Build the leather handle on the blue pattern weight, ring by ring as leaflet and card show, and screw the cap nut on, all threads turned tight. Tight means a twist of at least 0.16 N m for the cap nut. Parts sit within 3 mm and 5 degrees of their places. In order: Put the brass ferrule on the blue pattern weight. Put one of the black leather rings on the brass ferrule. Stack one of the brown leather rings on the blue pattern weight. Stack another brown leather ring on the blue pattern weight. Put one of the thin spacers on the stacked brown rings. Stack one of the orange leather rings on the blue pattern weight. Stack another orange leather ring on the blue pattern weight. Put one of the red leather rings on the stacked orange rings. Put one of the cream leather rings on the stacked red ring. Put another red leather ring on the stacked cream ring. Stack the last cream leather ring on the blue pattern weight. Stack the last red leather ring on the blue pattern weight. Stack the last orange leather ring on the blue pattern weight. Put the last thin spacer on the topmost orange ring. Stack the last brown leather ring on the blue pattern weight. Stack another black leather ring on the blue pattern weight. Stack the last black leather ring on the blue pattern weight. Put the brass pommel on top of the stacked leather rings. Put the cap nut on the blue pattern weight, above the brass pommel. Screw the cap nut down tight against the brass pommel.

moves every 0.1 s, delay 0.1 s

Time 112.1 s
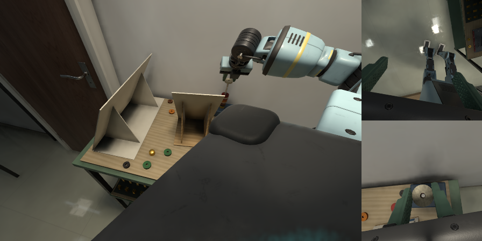C546 R555590401507585553599500487033e612545326 L423547222500600499569500572110e391512155 E454546

R500509500
R500518500
R500527500
R500532500
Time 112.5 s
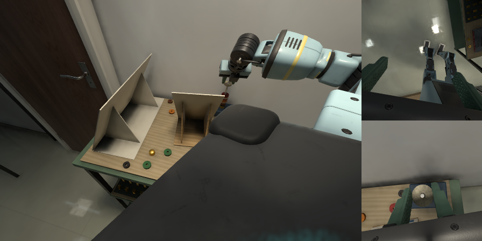C546 R555596401507585552599500487033e612545326 L423547222500600499569500572110e391512155 E454546

R500530500
R500519500
R500508500500500500514
R500503500
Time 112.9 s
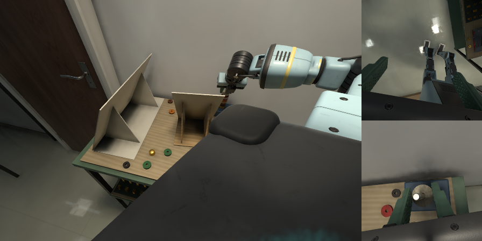C546 R555606401507585553599500487034e612546327 L423547222500600499569500572110e391512155 E454546

hold
hold
hold
hold
R498497495500505500500
